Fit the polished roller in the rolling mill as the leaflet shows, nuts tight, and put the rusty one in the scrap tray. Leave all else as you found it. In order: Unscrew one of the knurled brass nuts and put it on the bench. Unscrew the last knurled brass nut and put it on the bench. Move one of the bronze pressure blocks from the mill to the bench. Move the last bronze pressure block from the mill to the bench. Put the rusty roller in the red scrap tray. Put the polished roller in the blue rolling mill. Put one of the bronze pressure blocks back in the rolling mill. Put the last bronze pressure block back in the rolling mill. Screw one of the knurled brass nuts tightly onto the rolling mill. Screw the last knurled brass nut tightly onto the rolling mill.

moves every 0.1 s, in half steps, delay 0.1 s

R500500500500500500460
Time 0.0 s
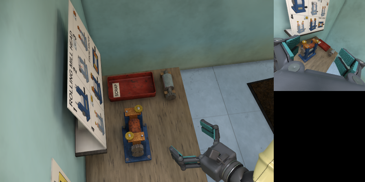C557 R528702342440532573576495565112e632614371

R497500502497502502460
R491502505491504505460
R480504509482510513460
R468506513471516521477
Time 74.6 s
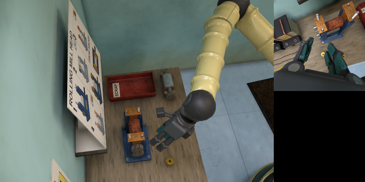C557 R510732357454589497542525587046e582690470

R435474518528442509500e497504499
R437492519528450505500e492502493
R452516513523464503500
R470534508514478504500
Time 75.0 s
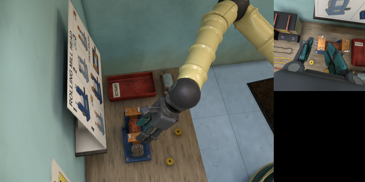C557 R496726361450587493499507600046e582691470

R489542504505490502500
R498542501
R502540499
R502538499
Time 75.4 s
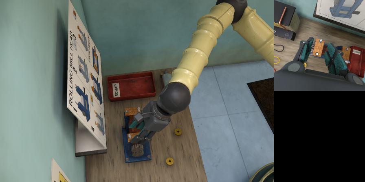C557 R492735363450587493488501599046e580693471

R502526499
R502514499
R501506497
hold
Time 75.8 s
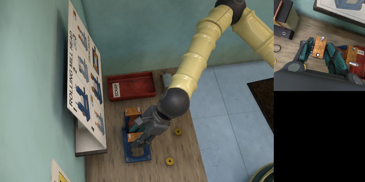C557 R492741363450586493488501599046e580695471

R502500499
hold
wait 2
R499498498500500500492
R499496498500500500475
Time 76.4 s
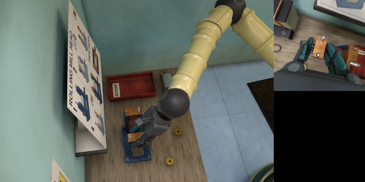C557 R492741363450586493488501599046e580695471

hold
hold
hold
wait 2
R502492499e498506501
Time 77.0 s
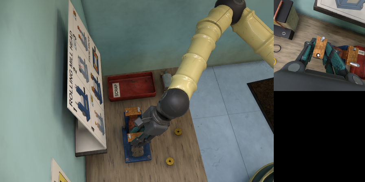C557 R492741362450586493488501599030e580695471

R502484499
R500470500
R501458497
R501450497
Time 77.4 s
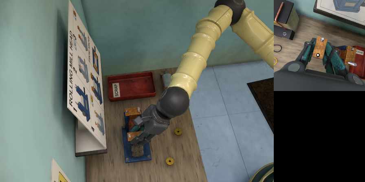C557 R492738363451587493488501599030e580695471

R504448500
R516448505501500502500
R534456508
R561476514e521520529
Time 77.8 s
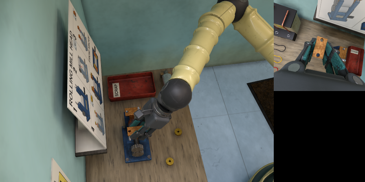C557 R493728363450586493488501599030e582691470

R580500519
R578522520
R566540516
R549562509
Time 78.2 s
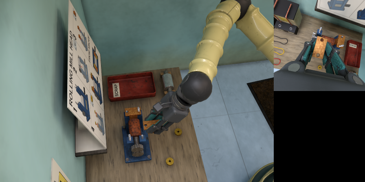C557 R508727367449586493488501599030e587698478

R533578506
R521592504
R513598502e499550514
R509602500
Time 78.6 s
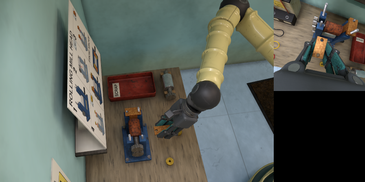C557 R515744369450586494488501599030e589708484

R507598501
R509588500
R507576501
R504558500
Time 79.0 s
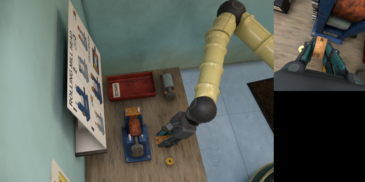C557 R517765369450586494489501599030e588716486

R503538498
R503520498
R502510499
hold
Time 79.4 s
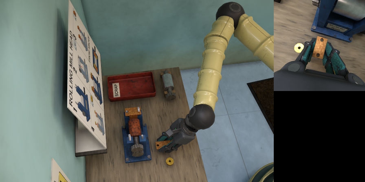C557 R517776369450586493488501599030e588718486

hold
R500502500500500500515
R500502500500500500513
hold
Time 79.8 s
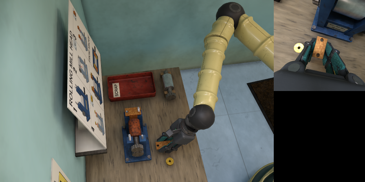C557 R517776369450586493488501599034e588719486

hold
R502498499
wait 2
R502480499
R500454500500500500503
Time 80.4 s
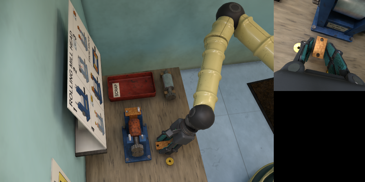C557 R517776369450586493488501599044e588719486

R497426502
R491408505e504484500
R484400509e503480498
R481400511e503474496
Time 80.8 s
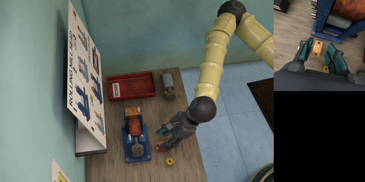C557 R516762370450586493488501599047e589716486

R479402512
R477406515
R469416522
R459426525e494492494
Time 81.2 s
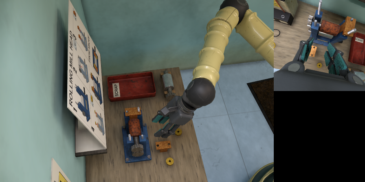C557 R512740373450586493488501599047e590710485

R446442535e490506494
R437460542
R431476545
R437490542
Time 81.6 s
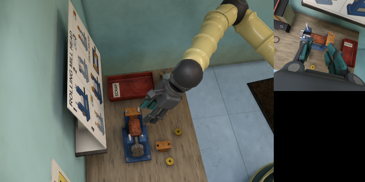C557 R500727381451587493488501599047e589709484

R451514532
R470536519
R486544508
R498544501
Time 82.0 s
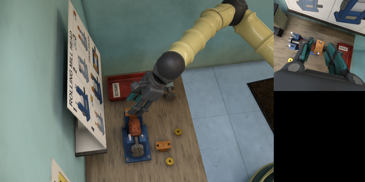C557 R489730388450587493488501599047e588710484

R503540498
R502536499
R502526499
R501516497
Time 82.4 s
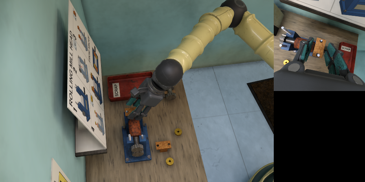C557 R489739388450586493488501599047e589714486

R501508497
hold
hold
hold
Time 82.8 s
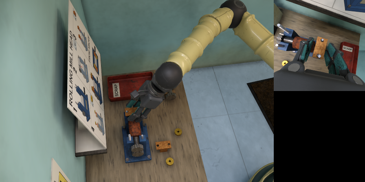C557 R488741388450586493488501599047e589715486

R502496499500500500491
R503494501500500500474
hold
hold
hold
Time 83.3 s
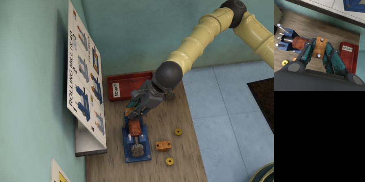C557 R489741388450586493488501599030e589715486

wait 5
R502496499
hold
hold
hold
R502486499
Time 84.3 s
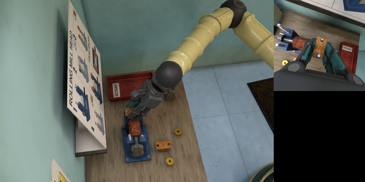C557 R489741388450586493488501599030e589715486

R502476499
R502460499
R502448499
R502436499
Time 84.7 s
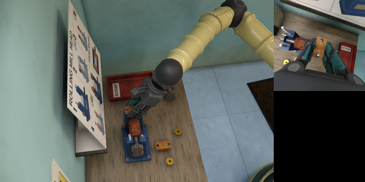C557 R489736388450586493488501599030e589713485

R506434499
R519442496
R537456497
R564480496e514524517
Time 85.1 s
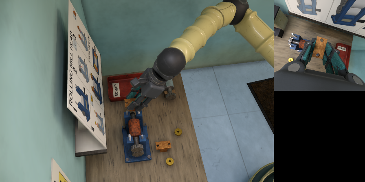C557 R490724388450586493488501599030e589708484

R585502496e515548523
R580526496e515562526
R567546497e515558523
R548568496e519548521
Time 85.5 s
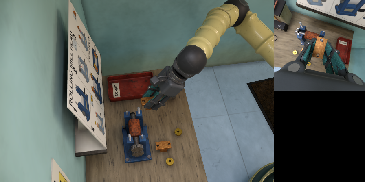C557 R506723388449586493488501599030e592717489

R532582496
R520594498
R512604498
R508606498
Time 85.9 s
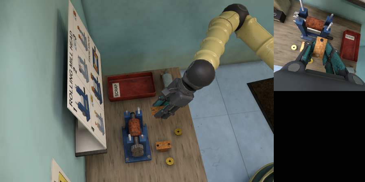C557 R513741388450586494489501599030e596728493

R508604498
R509594500
R509582500
R506562499
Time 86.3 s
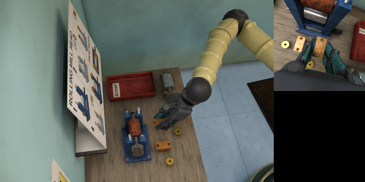C557 R515764388450586494489501599030e599737495

R503542498
R502524499
R502510499
R502502499
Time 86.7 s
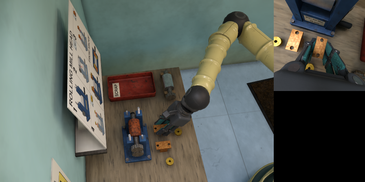C557 R515775388450586493489501599030e601741496

hold
hold
hold
R501500497500500500515
R501500497501500502513
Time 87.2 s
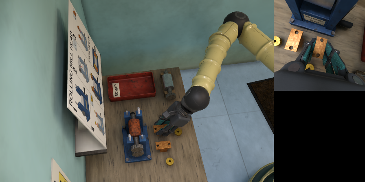C557 R515776388450586493488501599031e601741496

hold
hold
hold
R500500500
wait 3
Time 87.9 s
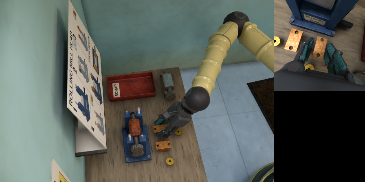C557 R515776388449586494488501599044e601741496

hold
hold
hold
R500500500
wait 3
R502476499
R501450497497502499518
R500432496492512498500
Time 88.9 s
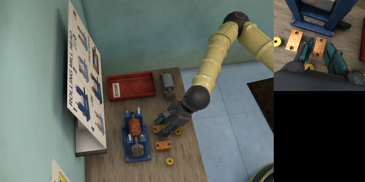C557 R515773388449586493489501599044e601741496

R497426495485526497500
R494430490477540497500
R493438488473548497500
R493444488470552496500
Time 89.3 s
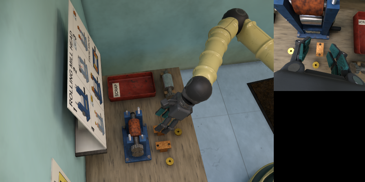C557 R514758386450586493512515598062e598735495

R494444490470554496500
R491444489470554496500
R492444486470552496500
R490446487469552494500
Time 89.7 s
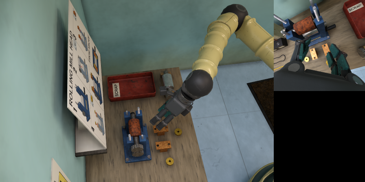C557 R513745384450587493550535579062e595726492

R485448486470554496500
R478454480470554496500
R471458477470552496500e477460476
R461470476471548498500
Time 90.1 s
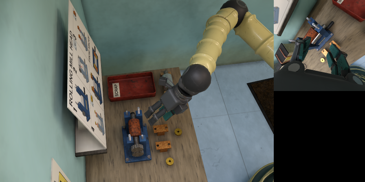C557 R509735380451587493577547543062e591717488

R457490476476542498500
R455516482483530498500
R457536485491518500500
R461552492496508500500
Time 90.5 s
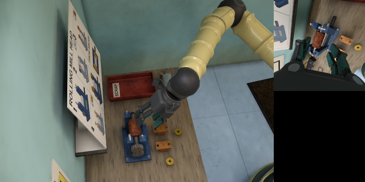C557 R499735376451587493586549512062e586710482

R466556496
R471554498
R475546496
R482534496
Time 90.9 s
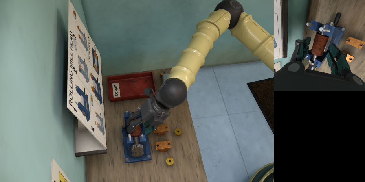C557 R492747374452587494587549510062e583710480

R490520499
R497508499
hold
hold
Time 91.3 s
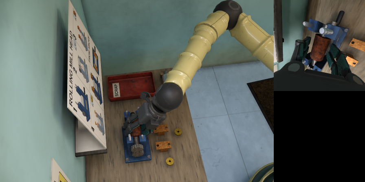C557 R489750374451587493586549510062e582710479

R502502499501500502490
R501502497500500500470
R501502497500500500500
hold
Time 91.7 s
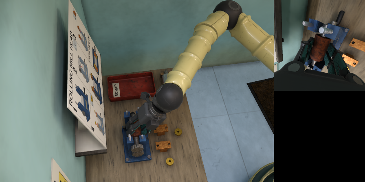C557 R489751374451587493586549510043e582710479

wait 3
R501494497
R501484497
R501464497e500496500
R502444499e499494498
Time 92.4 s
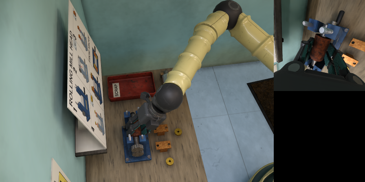C557 R489751374451587494587549510043e582710479

R502434499
R503426498
R503422498
R504424500
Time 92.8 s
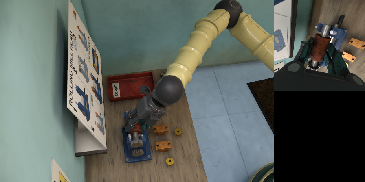C557 R489739374451587494587549510043e582707478

R501434511498506501500
R500444525498514501500
R497462548497526499500
R495478569498538497500
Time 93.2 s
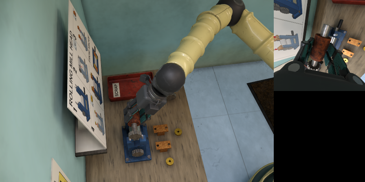C557 R489726377451587495587549506043e583703477

R492490585497544495500
R493496589495546496500e509526516
R494498591496548497500e509526516
R493500589498548497500
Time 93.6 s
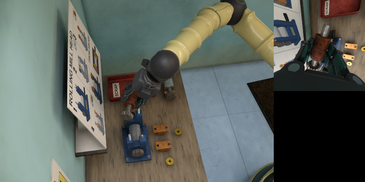C557 R487724394455589508586546477043e585706480

R494506584497548495500
R496518578497548495500
R497532568498548497500
R498542561498548497500
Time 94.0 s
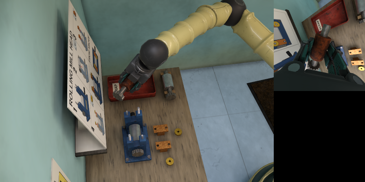C557 R484728414464591520574541446043e587709483

R499552556498548497500
R502560552500550496500
R501564547500548496500
R500564546498548497500
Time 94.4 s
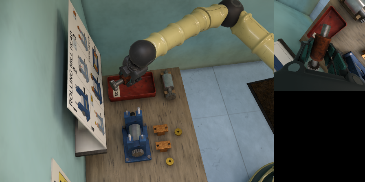C557 R482741429477593529550537422043e587713484

R500562546498548497500
R501556543498544497500e499534507
R502540531499534498500e502532508
R504524519499522498500e503518505
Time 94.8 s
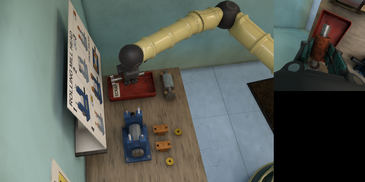C557 R481757440492594533521534408043e587717484

R505504504500510500500
hold
R506488490
hold
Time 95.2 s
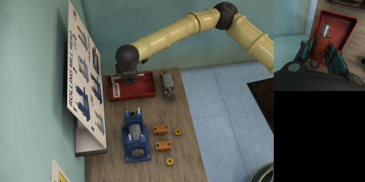C557 R481762444497595532512533406043e587718485

hold
hold
R503490494
R504490491
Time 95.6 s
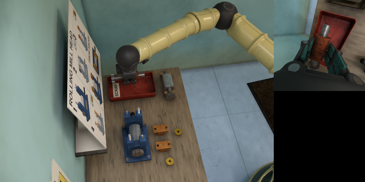C557 R481761444496594533512533406043e586718484

hold
hold
hold
R504510495
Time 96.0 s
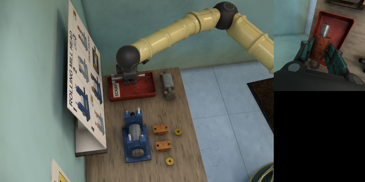C557 R482761443496594533512533406043e586717484

R506528494
R506546494
R507554496
R505548497
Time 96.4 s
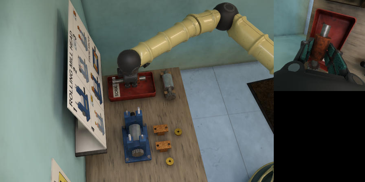C557 R482768442496594533512533406043e587720485

R503534498
R503516496
R503506496
hold
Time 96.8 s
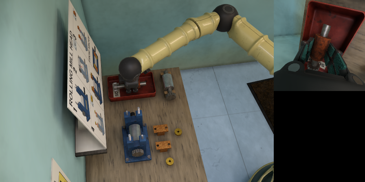C557 R483777443496594533512533406043e587722486

hold
R502494499500500500500
hold
hold
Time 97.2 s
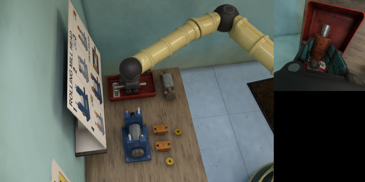C557 R483777442496594533511534407043e587722486

hold
R502500499500500500515
R502500499500500500513
hold
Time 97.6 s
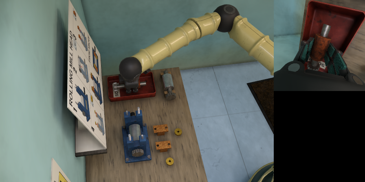C557 R483777443496594533512533406048e588722486

hold
hold
hold
hold
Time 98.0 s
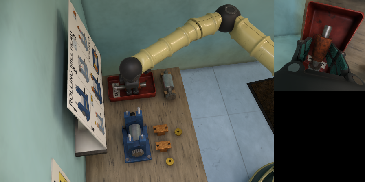C557 R483776442496594533512533406056e588723486

hold
hold
R498506505
R498508508
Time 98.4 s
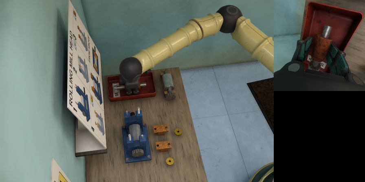C557 R483776442496594533512533406056e588723486

R498508508
R498506508
hold
hold
